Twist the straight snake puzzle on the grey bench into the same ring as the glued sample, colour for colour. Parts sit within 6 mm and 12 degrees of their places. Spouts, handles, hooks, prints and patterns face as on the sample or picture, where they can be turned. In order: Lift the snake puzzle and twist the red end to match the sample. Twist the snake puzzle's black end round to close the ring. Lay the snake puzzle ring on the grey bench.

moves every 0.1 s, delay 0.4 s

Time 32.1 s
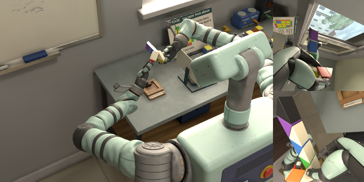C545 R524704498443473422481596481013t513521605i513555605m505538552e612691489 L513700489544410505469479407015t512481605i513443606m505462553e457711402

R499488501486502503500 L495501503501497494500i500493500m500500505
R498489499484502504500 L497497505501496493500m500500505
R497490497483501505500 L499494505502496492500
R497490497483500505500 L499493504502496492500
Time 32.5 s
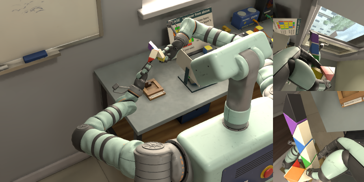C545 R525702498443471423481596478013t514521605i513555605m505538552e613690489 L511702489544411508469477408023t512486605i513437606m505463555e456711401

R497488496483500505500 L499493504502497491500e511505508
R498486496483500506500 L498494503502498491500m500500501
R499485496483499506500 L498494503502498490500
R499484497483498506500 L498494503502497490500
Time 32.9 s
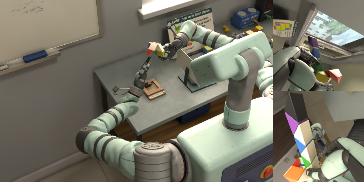C545 R523696499444448435475585454013t514521605i513555605m505538552e610696488 L509702491533406508472482406032t512491605i513430606m505463561e460716403

R498482497484497507500 L498494503502497490500
R498481497484497508500 L498495503502498490500
R497479497484496508500 L498496502502499489500
R497477497485495509500t499513497i501489497 L498497502502499489500
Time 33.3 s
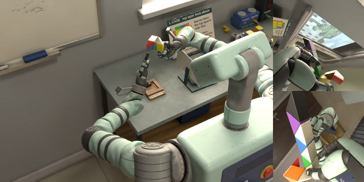C545 R523690499450429451469568433013t514521605i513555605m505538552e609702486 L508699493518402506473489404032t512492605i513430606m505463562e465719405

R497475497486495509500 L498496503501498489500
R497476496486495509500 L497497504501498489500
R497478494486493509500 L497497504501498489500
R496483490487492509500 L496496506501498490500
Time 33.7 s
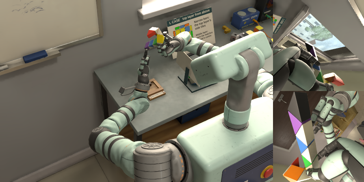C545 R522683499460415466467548419013t514521605i513555605m505538552e606705485 L506698495504400504475495403032t512492605i513430606m505463563e469721407

R495488488488491508500 L494494508502498490500
R496492489489492507500 L494494507502498491500
R497494491492494505500 L495494505501499494500
R499496494496497503500 L497496502500500497500
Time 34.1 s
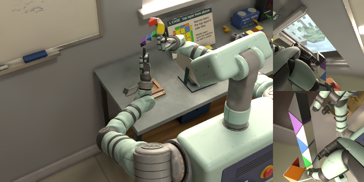C545 R521672499474405483470525408013t513522605i513555605m505538552e600708483 L505697497488401502477501403032t512492605i513430606m505463563e475724409

hold
hold
hold
L501494498499499498500t500495500i500504500
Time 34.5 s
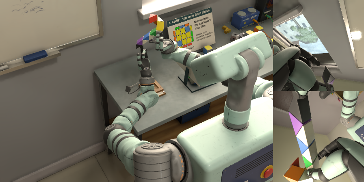C545 R519669495486401496479507402013t513522605i513555605m505538552e594712479 L501696501475403499480506402032t512492605i513430606m505463563e480724413

L501489497499498496500
L500486497499498496500t500495500i500504500
L499486498t500496500i500505500
L498489498t500496500i500506500
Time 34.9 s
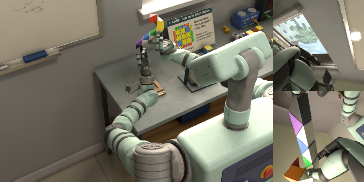C545 R519669495487401497480505402013t513522605i513555605m505538552e593713479 L501695501473404500481506402031t512491605i513431606m505463563e481724412

L498492499t500496500i500506500
Lt500496500i500507500
Lt500496500i500507500
Lt500495500i500507500
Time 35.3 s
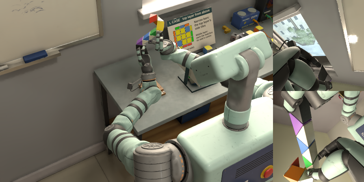C545 R519669495487401497480505402013t513522605i513555605m505538552e594713479 L501690501470405500483505402023t513486605i513436606m505463563e480724412

Lt500495500i500507500
L500498498t500497499i500505498
Lt500493498i501509497m500500498
Lt501488497i502512496m500500497
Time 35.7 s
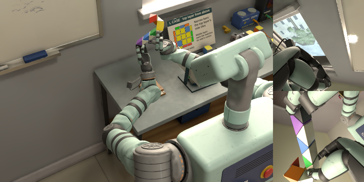C545 R519669495487401497480505402013t513522605i513555605m505538552e594713479 L500689501470405500483505402015t513481605i513445606m505463563e479723412

Lt501486497i502512496
Li502513496m500500497
hold
R501499498501500500500 L501499499499500500500m500500497
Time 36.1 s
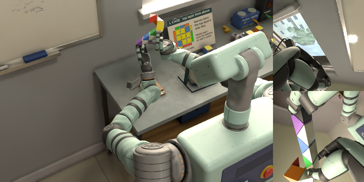C545 R519669495487401497480505402012t513522605i513555605m505538552e594713479 L500689501470405500483505402013t512481604i513447605m505463561e479723412

R501504498505500499500 L502503504496502500500
R501509498510501498500 L503508509492505501500
R502512500514503497500 L504510509489506502500m500500498
R502512501516505496500 L504511507488506502500
R502512500516506495500 L505511505488506503500
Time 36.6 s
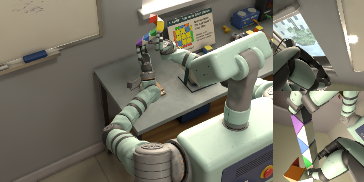C545 R519670495486401496480507402012t513522605i513555605m505538552e594713479 L501689501470405502482504402013t513480605i513447605m506463557e479723412

R502512500515507494500 L504509504488507503500t499487497m500500498
R502511500515507494500 L503508504489507504500
R502511499515506495500 L504508504490507505500
R502512499516505495500 L503508503491506505500
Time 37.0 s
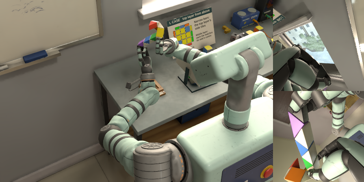C545 R519677495479406473475531409012t511522604i513555605m505538552e594707482 L503696506474406522473485405013t514480605i513447605m506463555e475723410

R502512499516505495500 L502507503491505506500
R502512499516505496500 L502506502491505507500e488488499
R502512499517504496500 L501505502491504507500e488487500
R501512499517504496500 L501504503492503508500
